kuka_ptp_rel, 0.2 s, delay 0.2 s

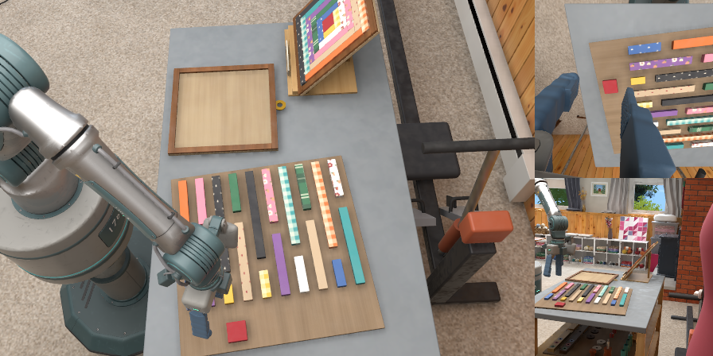R joints 24 25 107 0 47 -19, 502 -207 162, 0 0 -100, 8 100 0, 66. Torso joints 220. Base. Camera 693 -458 1163, -12 47 -88, 98 18 -4

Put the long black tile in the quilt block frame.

PTP_REL {A1 -4.62, A2 -2.21, A3 3.98, A4 0.83, A5 -2.08, A6 16.14}
GRIP(27.5)
